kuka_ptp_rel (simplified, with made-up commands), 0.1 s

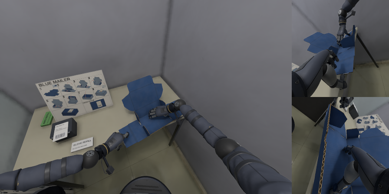R joints 38 19 -47 63 75 -58 -87, 578 -74 6, 28 5 -96, -12 99 2, 96, tips 15 -26 115, 21 119 116, 4 120 117, -13 120 113, -28 116 94. L joints 4 59 -62 117 -42 -24 84, 371 151 30, 33 -23 -91, -75 52 -41, 31, tips 16 -15 108, 16 -79 108, 6 -43 74, -10 -40 66, -21 -39 59. Torso joints 772. Base. Camera 128 5 703, 69 4 -73, 5 -100 0

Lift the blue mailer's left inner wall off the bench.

L: PTP_REL {A1 0.03, A2 0.05, A3 0.01, A4 -0.08, A5 -0.25, A6 0.35, A7 -0.05}
L: GRIP(31.1)
